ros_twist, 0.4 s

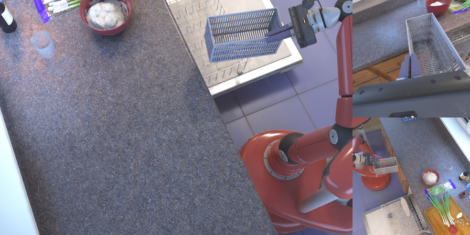R 284 -149 1053, 79 44 -44, 49 -87 0, 3. Camera 316 539 2212, 11 -30 -95, -94 -34 0

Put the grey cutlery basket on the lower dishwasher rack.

twist: {linear: {x: 0.010, y: -0.153, z: -0.213}, angular: {x: 0.00, y: 0.00, z: -0.02}}
gripper: {position: 0.000}
